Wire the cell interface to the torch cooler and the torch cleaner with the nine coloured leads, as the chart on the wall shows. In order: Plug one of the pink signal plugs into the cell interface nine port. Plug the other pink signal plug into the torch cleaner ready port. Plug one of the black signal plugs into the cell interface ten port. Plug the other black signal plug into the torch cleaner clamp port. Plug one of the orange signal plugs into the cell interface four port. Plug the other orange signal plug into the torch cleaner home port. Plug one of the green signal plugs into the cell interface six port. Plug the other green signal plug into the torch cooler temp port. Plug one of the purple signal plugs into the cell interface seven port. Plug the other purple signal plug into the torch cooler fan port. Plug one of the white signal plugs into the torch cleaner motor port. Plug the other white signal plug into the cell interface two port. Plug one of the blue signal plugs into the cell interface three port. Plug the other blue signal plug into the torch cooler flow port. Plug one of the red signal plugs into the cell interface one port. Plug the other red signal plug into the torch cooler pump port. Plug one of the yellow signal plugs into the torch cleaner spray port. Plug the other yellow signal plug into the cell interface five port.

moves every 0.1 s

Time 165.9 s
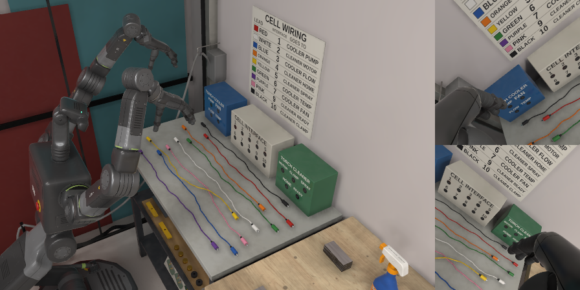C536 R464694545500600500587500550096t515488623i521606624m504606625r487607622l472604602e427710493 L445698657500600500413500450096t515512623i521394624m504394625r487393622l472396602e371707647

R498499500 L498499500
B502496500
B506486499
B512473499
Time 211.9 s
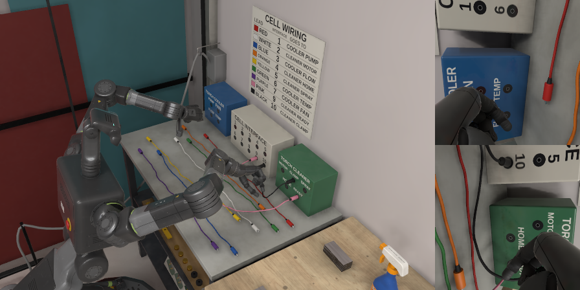C536 R541784561553571453567500574012t515528624i515566626m506544574r490540566l479539559e489726489 L471782688485571569403501478019t515477624i515429625m506457574r490460566l479461560e379733666

R500518498500517500500 L466514538500482500500e486519510
R502518498500517500500 L474522529500482500500
R502518498500517500500 L482527522500483501500
R502518497500514500500 L492525512500486501500
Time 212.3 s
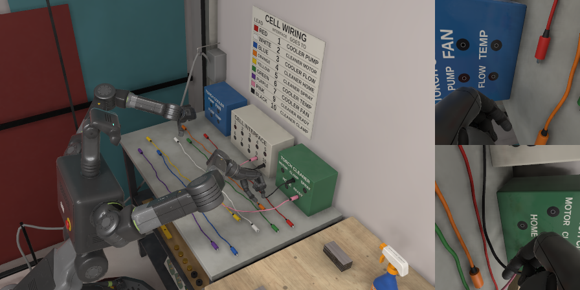C536 R541790561542571443580500559012t515528624i515566626m506544574r490540566l479539559e491729499 L462790699471571564409500458019t515477624i515429625m506457574r490460566l479461560e377739669

R502516496500511500500 L496519506500488501500
R501510496500507500500 L498509501501493500500
L499502499
hold
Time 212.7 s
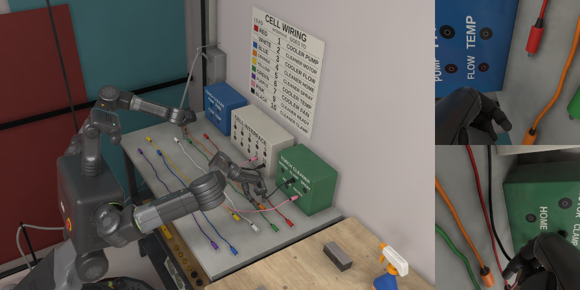C536 R542795560536571439586500550012t515528624i515566626m506544574r490540566l479539559e492732503 L460795700464570561414500449019t515477624i515429625m506457574r490460566l479461560e380741669

hold
R500499499
hold
hold
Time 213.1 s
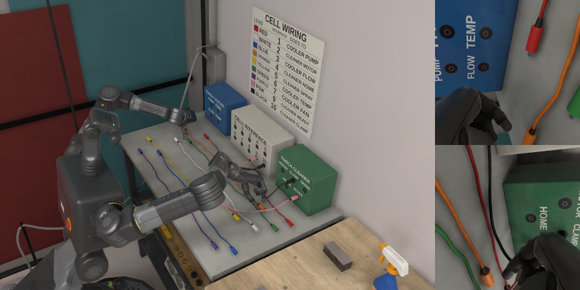C536 R542795560536571439586500550012t515528624i515566626m506544574r490540566l479539559e492732503 L460795700464570561414500449019t515477624i515429625m506457574r490460566l479461560e380741669

R501499497 L501498497
Re499498501
hold
hold
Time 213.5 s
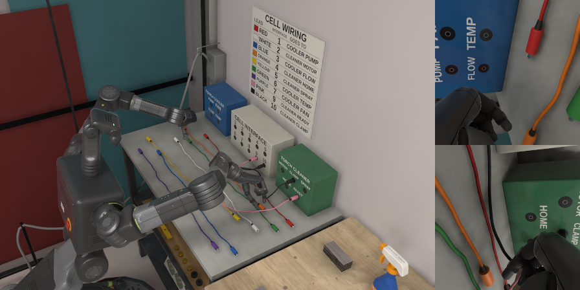C536 R542795559536571439586500550012t515528624i515566626m506544574r490540566l479539559e491731503 L461795700464570561414500449019t515477624i515429625m506457574r490460566l479461560e381741669

R499500499 L499499499
R500505501 L499506501t500496500i500505500
R501510502500499500500 L499514503500499500500
R503510504 L499518504499499500500t500496500i500505500
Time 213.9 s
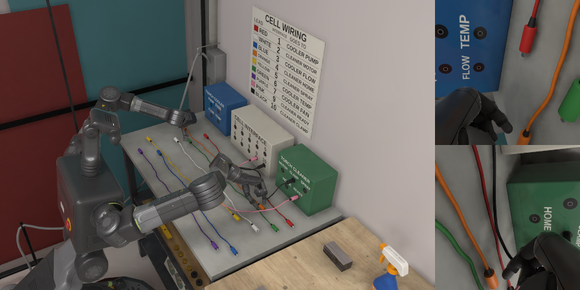C536 R543797560536571439586500551012t515528624i515566626m506544574r490540566l479539559e492732504 L461799701463570561414500448014t515474624i516433626m506457574r490460566l479461560e381742669

R505506504 L499515503t500497500i500505500e505505500
R504506502e504511505 L499508501t500497500i500505500
R502510500e507515500 Lt500497500i500505500
R501511497e506516499 Lt499496500i500506500
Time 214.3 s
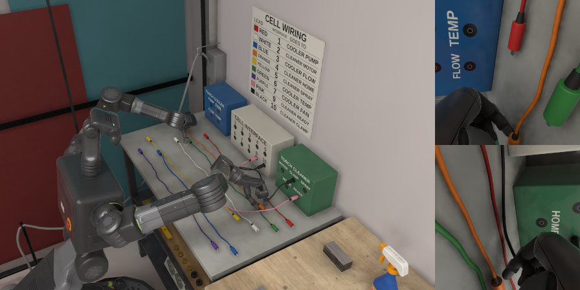C536 R544801561536571439586500551012t515528624i515566626m506544574r490540566l479539559e493736505 L461802702463571560414500448008t515471624i515438626m506457574r490460566l479461560e382743669

R501507497 Lt500496500i501506500
Lt500496500i501507499
Lt500496500
Rt502500501 L500500499500499500500t500495498i501509497
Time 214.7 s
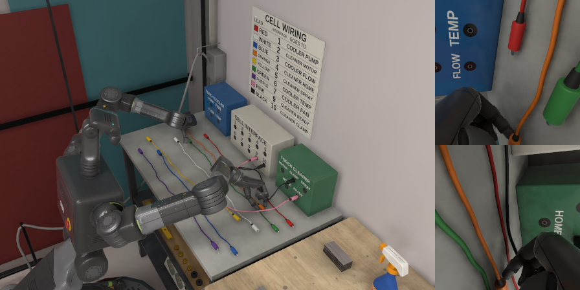C536 R544802561536571439586500551011t514528624i515566626m506544574r490540566l479539559e494738504 L460802702463571560414500448004t515468625i516441626m506457574r490460566l479461560e382743669

Ri500499500 Lt502483494i504519492m500500497r500500498l500500498
Lt504473489i506529486r500500497
Lt504471487i506530484m500500497l501500497
Rt502503500i500497500 Lm500500497r500500497l501499497
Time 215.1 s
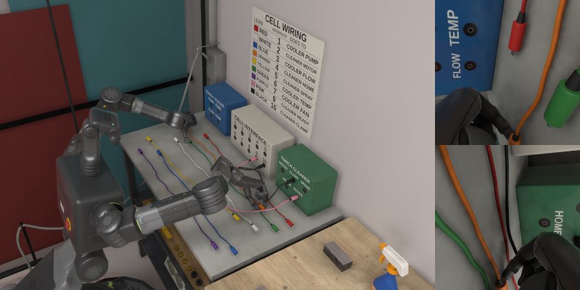C536 R544802561536571439586500551011t514529625i515565626m506544574r490540566l479539559e494738504 L461802702463571560415500448001t515466624i516443625m506456571r490460563l479461557e382743669

R501503497t501506500i500494500 L499500498i506530485m500500497r500500497
R502504496 L499501498t504472488m500500497l500500498
Rt502506500i501493500 Lm500500497r500500497l500500498
Rt502507500i501493500 L500501499
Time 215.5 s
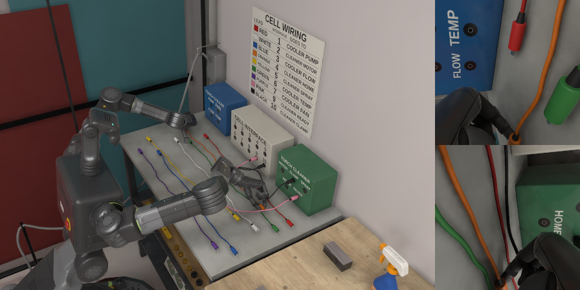C536 R544802561537571439586500551005t513532625i515561626m506544574r490540566l479539559e494738504 L460802702463571560415500448001t515466623i516443626m507456568r490460560l479460555e382743669

Rt502507499i501492499 Lm500500497r500499497l500499498
Rt503509498i502490497
Rt504521493i504478492m500500498r500500498l500500498 Lm500500497l500499498
R500504497500501501500t505531487i506468485m501500497r500500497l501500497 L500500499m500499498r499499498
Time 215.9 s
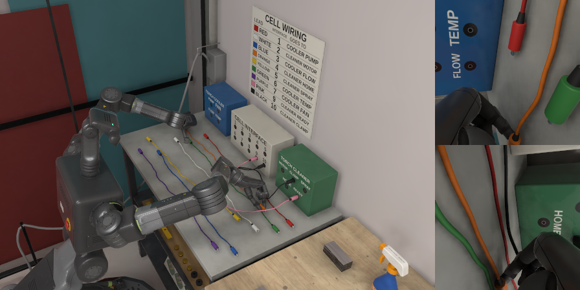C536 R545801561537570439586499551001t513535625i516559627m506544573r490540565l478539558e494738504 L461802702463571560415500448001t515466624i516443626m507456564r491459557l479459552e382743669

R500498497t506534484i507465482 L500495498
R499491497499499501500m500500497r500500497l501501497 L500486497500502500500
R499483497498493501500m500500497r500500497 L502473494500508500500
R498476497497487501500t506529488i506469485m500500497l500500498 L504461490501514500500t503479492i504523489m500500499r500498499l500499499
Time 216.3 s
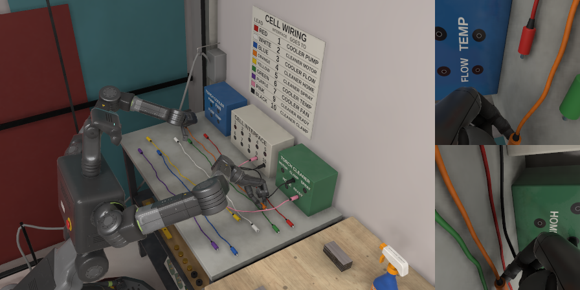C536 R545798561539570440583501555000t512536624i516558627m506544569r490540561l479540555e494737502 L462796701466571562412500453002t515466624i516443626m507455563r490458556l478459551e380742669

R497474498496483501500t505521492i504476490m500500497r500500497l500500498 L508454484500518500500t503487496i503515494
R498475498495482501500t505516495i503481493m500500497l500500498 L515452478500519500500t503488497e490483496
R500476499495482502500m500500497r500501497l500501498 L522456472500519500500t502488496e498482494
R500477499495482502500m500500497r500501497l500501498 L527464465500519500500t502486496i501514495e505484493
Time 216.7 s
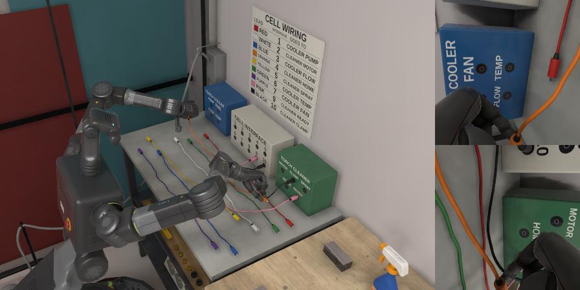C536 R545789560551567446568507573001t513535625i516558627m506544566r490541558l479540553e492732494 L468779692483571569403500476003t516468624i517444625m507455563r490456555l478458551e376736668

R500476499495482502500m500500497e494489480 L529474460500519500500e510488494
R499476499495481501500e494490480 L531481456500520500500e514490493
R500475499496481501500m500501498r499501499l500501499e494491480 L531487454500520500500e517492493
R501477500496481502500t504520493i504480492 L532492453500519500500e519494493
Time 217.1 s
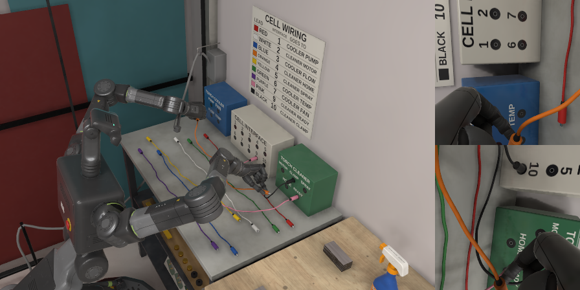C536 R545780561562565456548513587002t513535625i516558626m507545563r490542556l478541551e490728486 L480773676501571571400499501003t516468624i516443626m507455562r490456555l478458551e380732665

R502476502496482502500t503518494i503481493r499502499 L532495453500519500500e521496493
R504479504495482501500t504519493i503480492 L532497453500519499500e520497493
R506486507495482501500t505522492i502477491 L531499453499520499500e522498492
R509495510495482501500t505520494i504480493 L531500453499520500500e523499491
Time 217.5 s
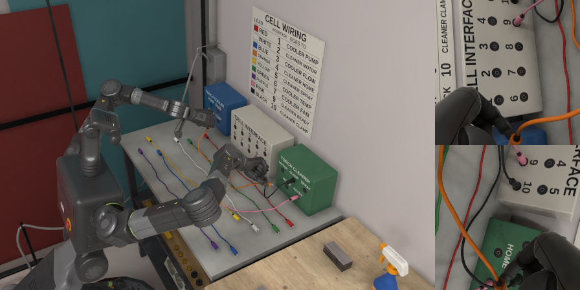C536 R548773563570563468526520595002t512535625i517558627m507545562r490543556l478542551e488727482 L493772658518571568404500526003t516468624i516443626m507455562r490456555l478458551e388730662

R510505511496482501500t505522492i503477491 L532500454500519500500t502484495i502515494e525500490
R509514509495481501500t505525490i502474488 L532501454500519500500e526501489
R508518506495481501500t507528488i502471486 L532500455500519499500t502481493i503518493e526501488
R507519504495481501500t507525490i504475489 L532501455499520499500t502484495i502515495
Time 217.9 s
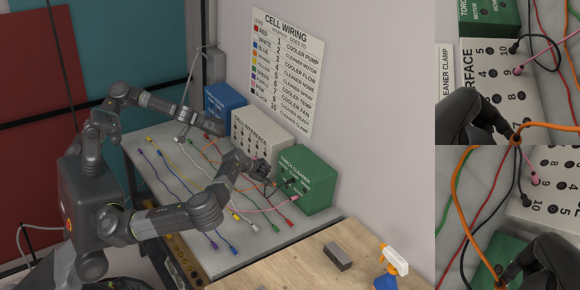C536 R552778567575563481502526596001t511535625i516557627m507545562r490543556l478542551e490731481 L506773640535571562413499550003t516467624i516443626m507455562r490456555l478458551e397730658

R507519503496482502500t508528488i505472487 L533501457500520499500t502481493i503518493
R508520503496482502500t507527489i504474488 L535502459500519500500t503479492i504521491
R509520504495481501500t506518494i502482493 L538503461500519500500t503476490i505524489
R511518505495481501500t506519494i502481493 L540504467499519500500t503473489i505527487e535515481
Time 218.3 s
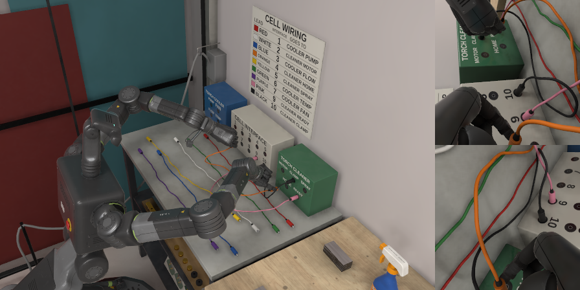C536 R555786569577564496479532592001t512535625i517558627m507545562r490543556l478542551e493737480 L521774624549571551428499570002t516467624i516443626m507455562r490456555l478458551e409733652

R512515506495481501500t506518494i502482493 L540504479499520499500t504471487i506529485
R513513508495482501500t506519493i502480492 L536504493500519499500
R513510508496484501500t504518494i503482493 L527504503500517499500
R512506508497487500500 L518503507500514499500
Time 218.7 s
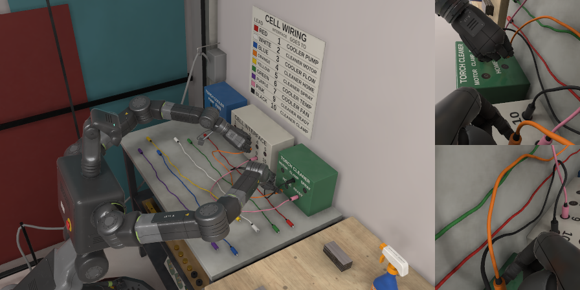C536 R560791572575565508460536584002t515534625i516558627m507545562r490543556l478542551e495744483 L533776620558571539445500583002t516466624i516444626m507455562r490456555l478458551e419742647

R507501505498492500500 L508500506
R502499502 L501499503500504499500
L498498500500501499500t503474489i505526487
Lt502482494i503519492
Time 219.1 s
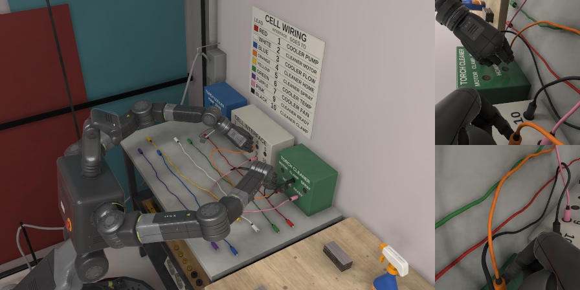C536 R563792573575566512454537581002t514534625i516558626m507545562r490543556l478542551e496746486 L536776621562571534451501587002t516466624i516443626m507455562r490456555l478458551e421746646

Lt501487496i502514495
hold
hold
R497498501t501518494 L497498501
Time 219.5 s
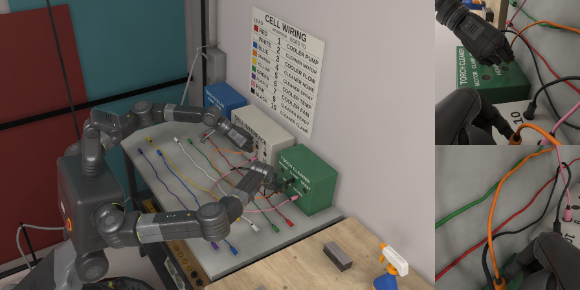C536 R563792573575566512454537581002t514534625i516558626m507545562r490543556l478542551e496747486 L536776621562571534451501587003t515467624i516443626m507455562r490456555l478458551e421746646

L497498501
R498498501
hold
hold
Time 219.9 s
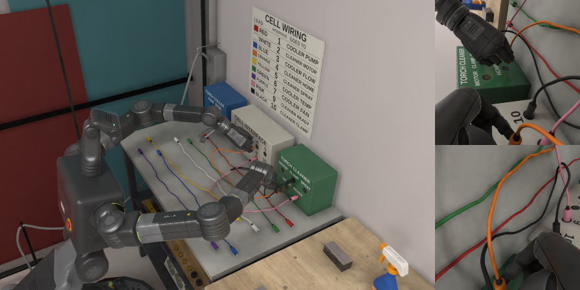C536 R562792574575566512455537581002t513534625i516558626m507545562r490543556l478542551e496746486 L536776621562571534451500587003t515467624i516443626m507455562r490456555l478458551e421746647

hold
R500496504500500499500 L501499501
R503493507 L504498502500501500500
R505494508 L506498504
R505497505 L505498505
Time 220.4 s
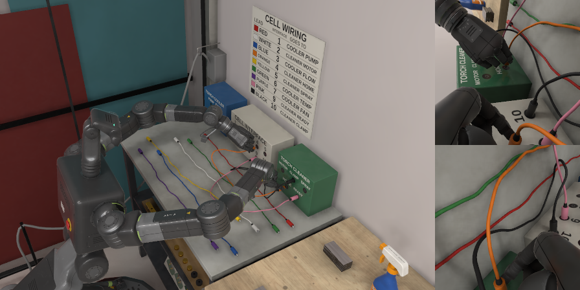C536 R564791576575565512455538581002t513534625i516558626m507545562r490543556l478542551e497746488 L537776622562571534452500588003t515467624i516443626m507455562r490456555l478458551e422747645

R504499503 L504499505
R505498502t502520493i504480492 L503499505
R506499502t502523492i504477491 L503500506t502483494i503517493
R506499502t502526490i504474489 L503500506t502480493i504520492
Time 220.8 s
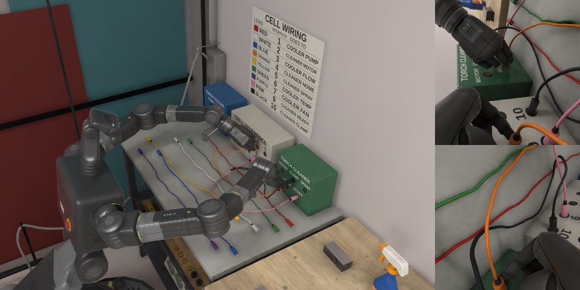C536 R565790576575565512455538581002t514535625i518558627m507545562r490543556l478542551e497747491 L538776623562571533452500588003t516467624i516443626m507455562r490456555l478458551e424749644

R504500502t503528489i502472487e500499505 Lt502477491i505523490
Rt504531486i503469484 Lt502474490i503525488
Rt505534484i505466482 Lt502472488i500528485
Lt504470487
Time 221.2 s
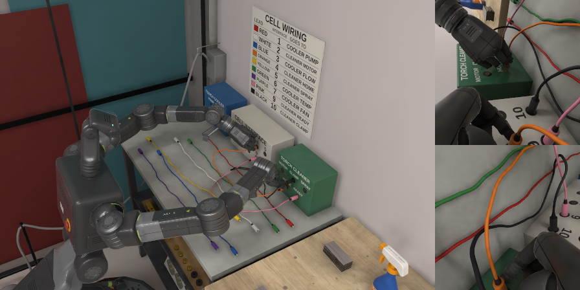C536 R565791576575565512455537581001t513535625i517557626m507545562r490543556l478542551e497747491 L539776623562571533452500588002t516467624i516444626m507455562r490456555l478458551e424749644

Rt505533485
R503499502 L502500504
R504499503 L503500504
R505500503 L504500506
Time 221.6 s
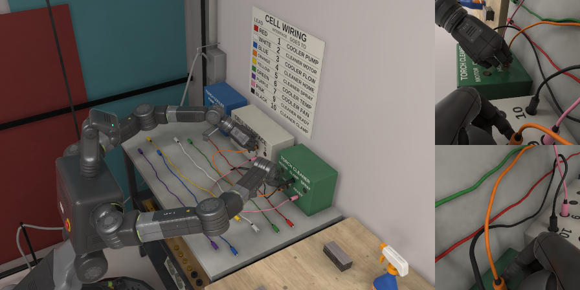C536 R565791576575565512455537581001t514535625i517557626m507545562r490543556l478542551e497747492 L539776623562571533452500588002t516467624i517444626m507455562r490456555l478458551e425749643

R507500504 L506500508
R509500504 L507501509
R511500505 L508501510
R510501503 L508502511t500471487
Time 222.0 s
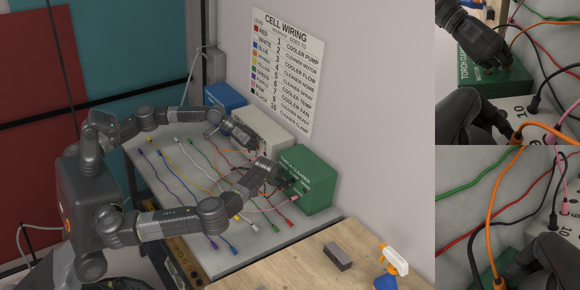C536 R567791577575566512454537581001t514535625i517557626m507545562r490543556l478542551e497748494 L540776624562571533452501588002t518467624i517444626m507455562r490456555l478458551e426750642

L505501510501499500500
hold
R507501504 L506502508
R505500503 L504501505
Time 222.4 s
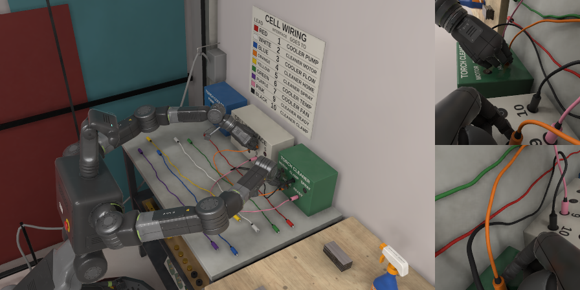C536 R567790577575566512454538581001t514535625i517557626m507545562r490543556l478542551e497748494 L540775624562571533453500588002t518466624i517444626m507455562r490456555l478458551e426750641

R501500501 L500501502
R498500500 L497501500e493495506
R495499499 L495501498e495493505
R495499499 L495500498
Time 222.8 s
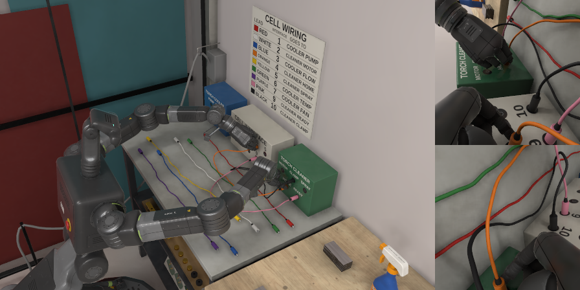C536 R566791577575565512455538581001t513535625i516557626m507545562r490543556l478542551e497747492 L540776623562571534452500588002t516466624i517444626m507455562r490456555l478458551e425748643

hold
hold
hold
R499498502t503518494i503482493 L500499501t501485495i502515494
